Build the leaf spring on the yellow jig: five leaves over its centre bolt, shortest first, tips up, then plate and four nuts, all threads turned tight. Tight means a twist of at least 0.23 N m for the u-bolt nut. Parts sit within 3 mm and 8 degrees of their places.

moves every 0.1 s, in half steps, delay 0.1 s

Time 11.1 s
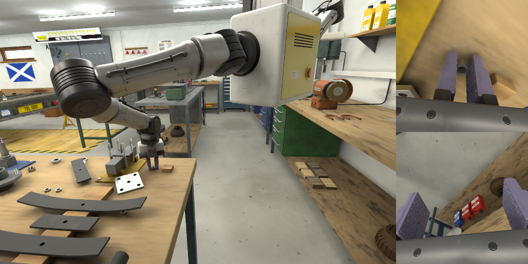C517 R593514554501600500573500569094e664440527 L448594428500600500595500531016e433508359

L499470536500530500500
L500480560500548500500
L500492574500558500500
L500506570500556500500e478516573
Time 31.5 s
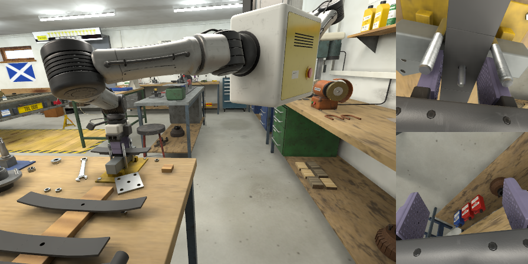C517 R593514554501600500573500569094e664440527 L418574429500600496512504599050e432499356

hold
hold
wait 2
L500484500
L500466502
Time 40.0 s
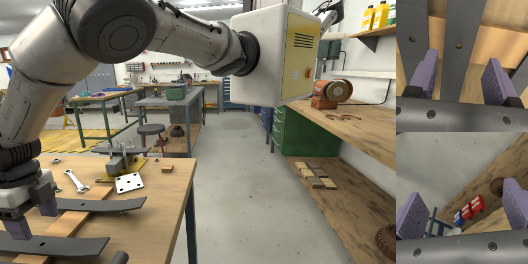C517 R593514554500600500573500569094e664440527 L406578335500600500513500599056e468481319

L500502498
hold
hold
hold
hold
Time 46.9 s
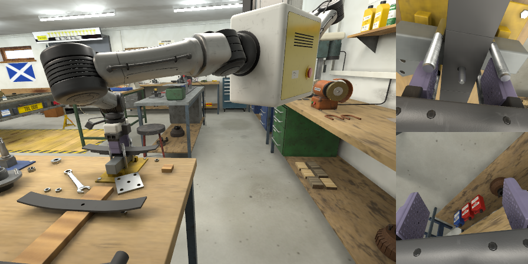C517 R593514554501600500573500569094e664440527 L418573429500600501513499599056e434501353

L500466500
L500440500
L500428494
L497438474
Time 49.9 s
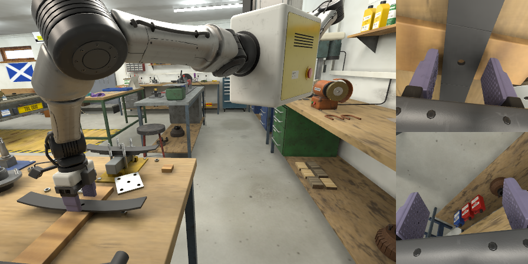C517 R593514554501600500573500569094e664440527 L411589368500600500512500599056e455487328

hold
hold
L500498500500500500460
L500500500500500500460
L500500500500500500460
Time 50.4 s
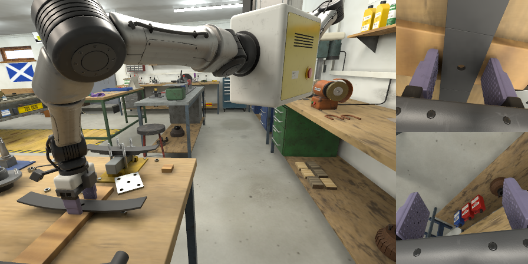C517 R593514554501600500573500569094e664440527 L411590368500600500512500599056e454487328

hold
L500500500500500500460
L500500500500500500490
L500500500500500500490
L500500500500500500490
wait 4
L500482502
L500464506
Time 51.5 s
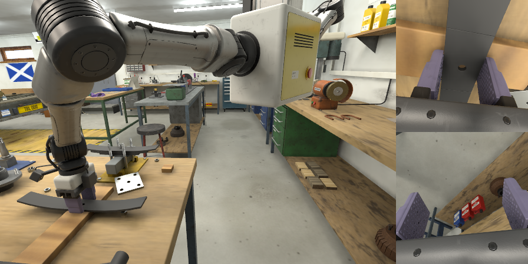C517 R593514554501600500573500569094e664440527 L411591368500600500512500599045e454487328

L501436530
L505416556e518492484
L508414582
L510426594
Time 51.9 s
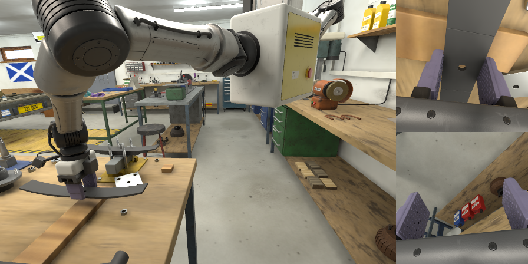C517 R593514554501600500573500569094e664440527 L412580374500600499512500599045e457485326

L511438602
L511442606
L513446608
L513450608
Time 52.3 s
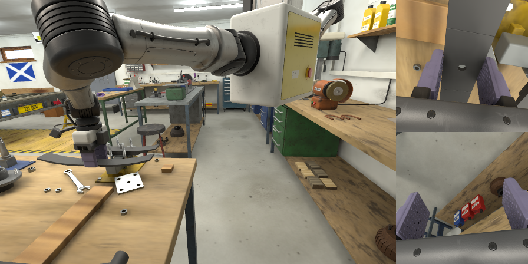C517 R593514554501600500573500569094e664440527 L414567394500600499512501599045e452488330

L513452610
L513458610502502500500
L513474604
L510492590
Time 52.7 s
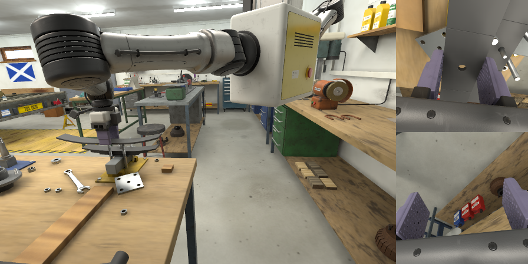C517 R593514554501600500573500569094e664440527 L417558416500600500512500599045e442493341

L506510558
L501518526
L500516504
hold
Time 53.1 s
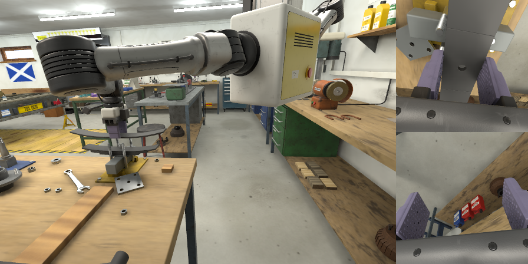C517 R593514554501600500573500569094e664440527 L418559429500600500512500599045e435497351

L498496502
hold
hold
hold
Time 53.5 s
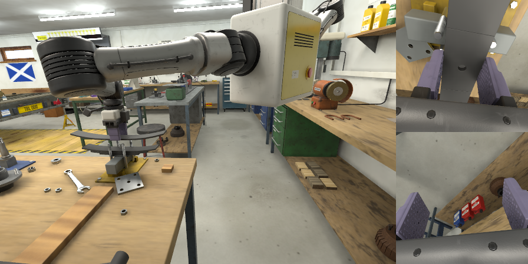C517 R593514554501600500573500569094e664440527 L418561429500600500512500599045e435498351

L500508498
L500522498
L500536498
L500538500
L498532500
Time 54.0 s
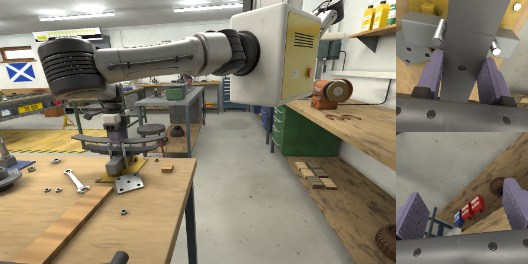C517 R593514554501600500573500569094e664440527 L419565429500600500513500599045e435499352

L498526500500500502511
L498512500
L500502500
hold
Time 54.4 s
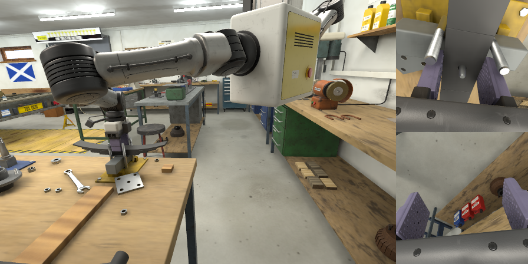C517 R593514554501600500573500569094e664440527 L418572429499600500513500599045e434501353

hold
hold
hold
hold
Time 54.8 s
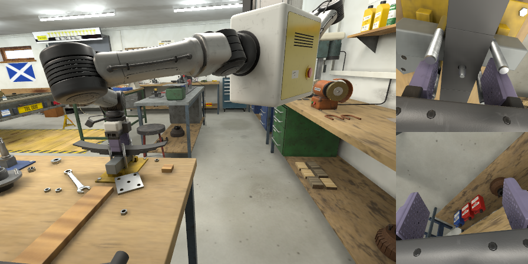C517 R593514554501600500573500569094e664440527 L418571429499600500513500599056e434501353

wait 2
L500484500
L500466498
L498446498
L498440490
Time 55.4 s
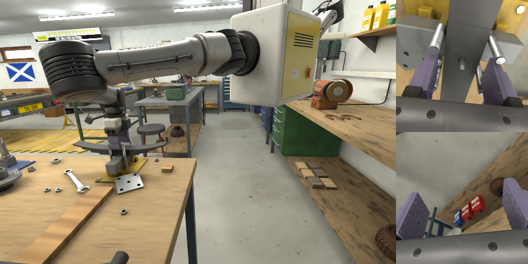C517 R593514554500600500573500569094e664440527 L418567429499600500513500599056e435500352

L495448466
L492466436
L486486408
L487500392500500498500
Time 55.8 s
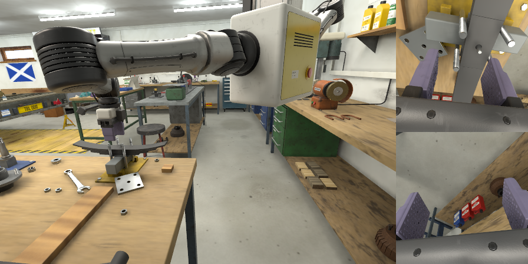C517 R593514554500600500573500569094e664440527 L417558420499600500513500599056e439495345

L485508386e560466428
L485512388e562472434
L485516390
L485518388
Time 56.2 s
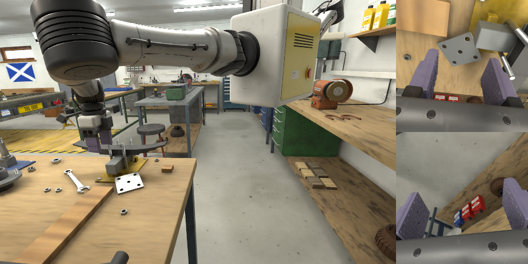C517 R593514554500600500573500569094e664440527 L414559397500600501513499599056e451488331

L485520388
L483520388
L483522390
L485522390e543486473
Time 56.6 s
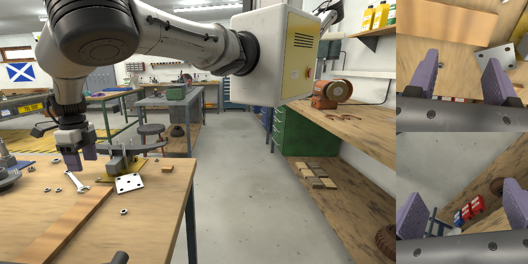C517 R593514554500600500573500569094e664440527 L411564374500600501513499599056e462482322

L485524390
L485524390
L485524390
L485524390
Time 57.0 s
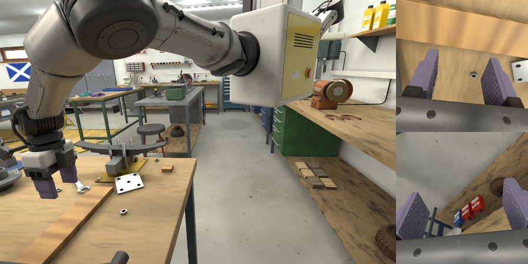C517 R593514554500600500573500569094e664440527 L408568352500600501513499599056e469480318

L485526392
L485526394e508512494
L485526400e502520496
L486528410
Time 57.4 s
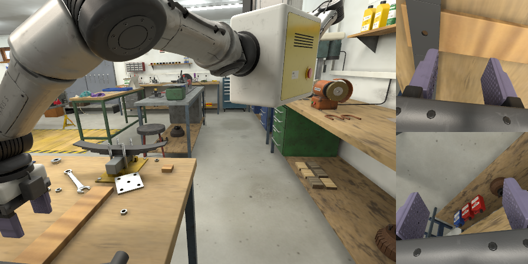C517 R592514554500600500573500569094e664440527 L406574329500600501513499599056e472481317

L492526436
L495520464
L498512484
hold
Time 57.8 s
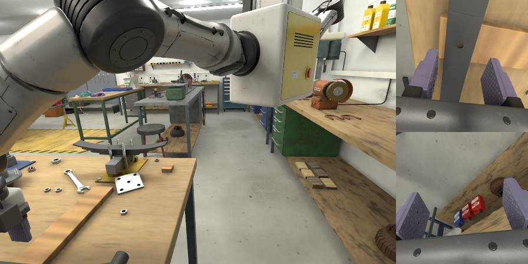C517 R593514554500600500573500569094e664440527 L404579317500600501513499599056e471484317

hold
hold
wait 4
L502514500
L502530502
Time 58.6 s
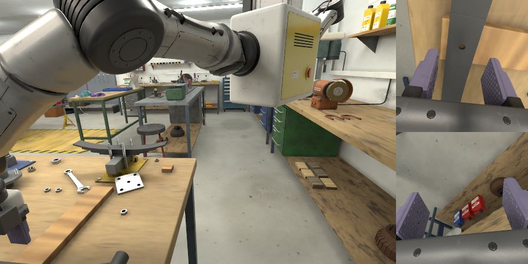C517 R593514554501600500573500569094e664440527 L404579317500600500513500599056e470484317

L502548502498500500500
L500554502
L500542500
L500526500500498500500
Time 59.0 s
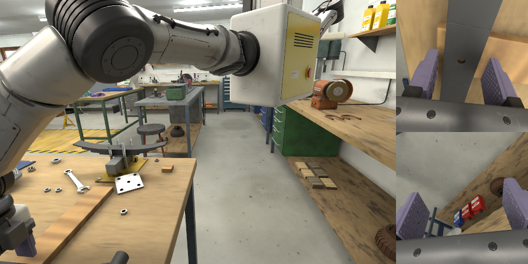C517 R593514554501600500573500569094e664440527 L404589318500600500513500599056e466487319

hold
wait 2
L500500500500500500460
L500502500500500500460
L500502500500500500460
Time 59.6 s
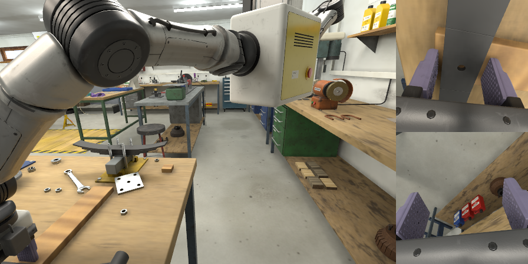C517 R593514554501600500573500569094e664440527 L404591317500600500512500599056e464489320

L500500500
L500500498500500500460
L500500500500500500490
L500500500500500500490
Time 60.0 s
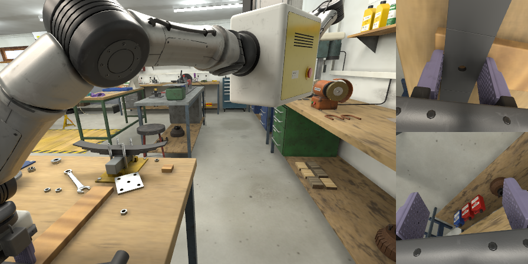C517 R593514554501600500573500569094e664440527 L404591317500600500512500599045e464489320

L500500500500500500490
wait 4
L500488502
L502474506
L501460528
L503450554
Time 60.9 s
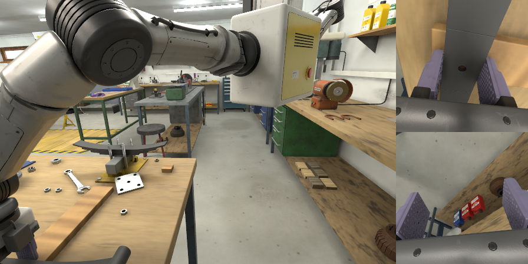C517 R593514554501600500573500569094e664440527 L405589319500600500512500599045e465488320

L506442586
L511444602e514480492
L513450610
L513454612
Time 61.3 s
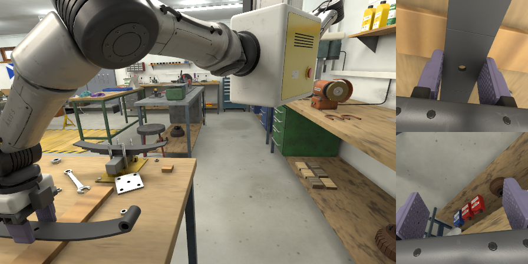C517 R593514554501600500573500569094e664440527 L407579336500600499511501599045e468483318

L513456612
L513458614502502500500
L513458614
L513458614e474516515
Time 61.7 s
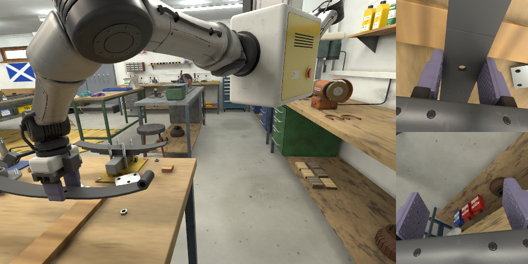C517 R593514554501600500573500569094e664440527 L410571360500600500511500599045e467481319

L511460614e469520519
L511460614
L513464612
L513460614
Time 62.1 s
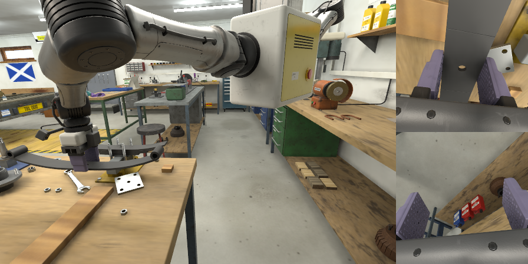C517 R593514554501600500573500569094e664441526 L413565383500600500511500599045e460484324

L513466616
L513466616
L513470614
L513474612
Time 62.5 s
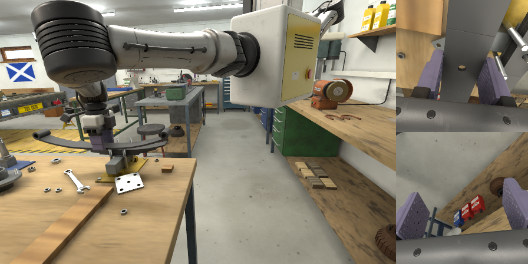C517 R593514554501600500573500569094e664441526 L416559406500600500511500599045e449490333

L513486606e444528573
L511496596502502500500e450522571
L506508564e467514553
L501514530
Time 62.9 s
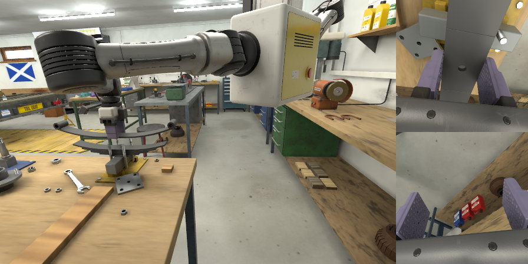C517 R593514554501600500573500569094e664440527 L418558427500600500512500599045e437496347

L500510506
L498502500
hold
hold
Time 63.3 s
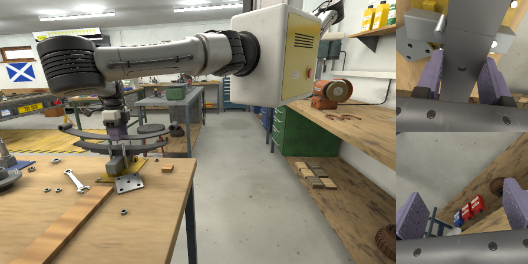C517 R593514554501600500573500569094e664440527 L419561429500600501512499599045e435497351

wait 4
L496492500
hold
hold
hold
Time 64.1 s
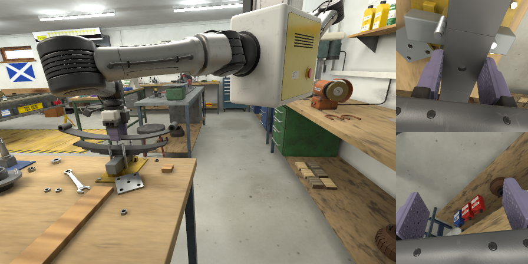C517 R593514554501600500573500569094e664440527 L418561429500600500512499599045e435497351

L500502500
L500514498
L500528498
L498532500
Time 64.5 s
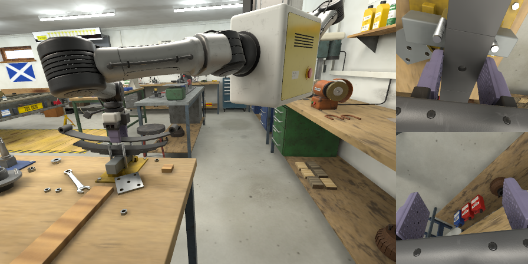C517 R593514554501600500573500569094e664440527 L418564429500600501512499599045e435498351

L498524500
L498520500500500500511
L498508500
L498500500
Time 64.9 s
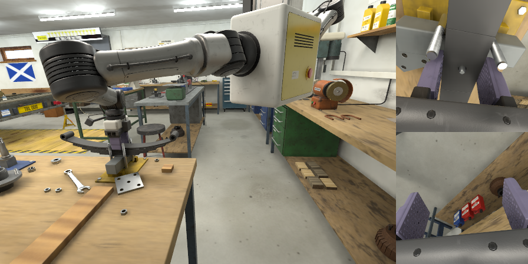C517 R593514554501600500573500569094e664440527 L418570429500600500512500599045e434500352

hold
hold
hold
hold
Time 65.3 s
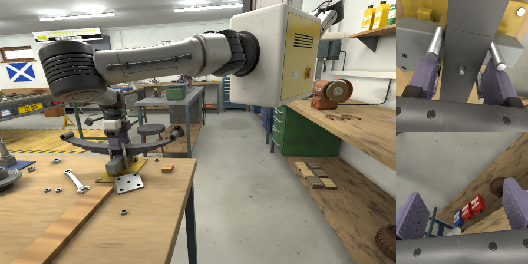C517 R592514554500600500573500569094e664440527 L418570429500600501512499599056e434500353

hold
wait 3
L502502500
hold
L502500500
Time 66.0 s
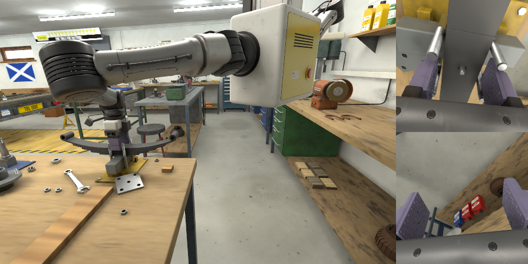C517 R592514554500600500573500569094e664440527 L418570429500600500512500599056e434500352

hold
hold
L500484500
L500468500500500500538
L500454498500502500500
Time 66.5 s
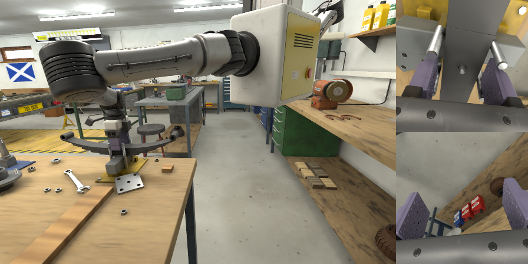C517 R593514554501600500573500569094e664440527 L419569429500600500512500599056e435500352

L502450494500506500500
L508460482502516500500
L515476468504530502500
L523494451506546504500
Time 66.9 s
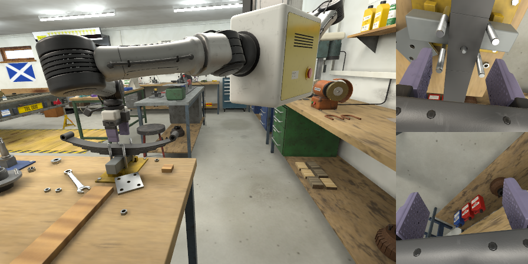C517 R592514554500600500573500569094e664440527 L419560428500600501517499599074e436497349

L530502437506560506500
L536514423506574510500
L538524417508582512500
L534538425506576510500
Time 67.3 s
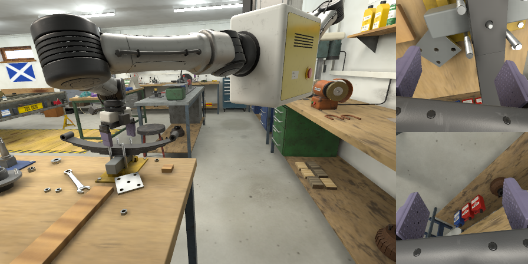C517 R592514554500600500573500569094e664440527 L425560416497600506555497584094e445492337

L526548443504560508500
L517568466504542508500
L508580482502528506500
L504570492500516502500
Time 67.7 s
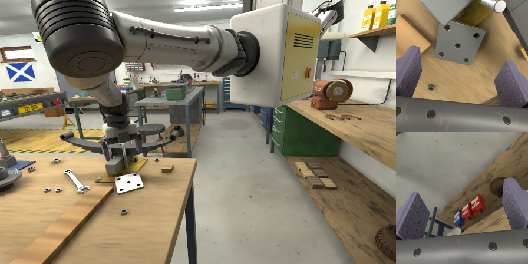C517 R592514554500600500573500569094e664440527 L431570404494599512585499552094e454486328

L500544500
L498522502
L498510502
hold
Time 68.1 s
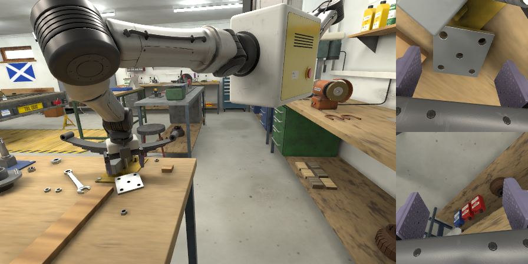C517 R593514554501600500573500569094e664440527 L431581403494599512589500546094e450489331

hold
hold
L500514502
L498528504
L498546506
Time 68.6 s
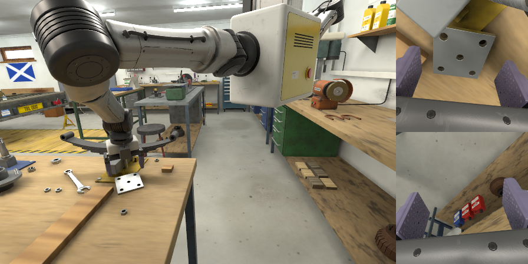C517 R593514554501600500573500569094e664440527 L431581403493599512589500546094e450490332

L498552508502500502500
L498542506
L498526504
hold
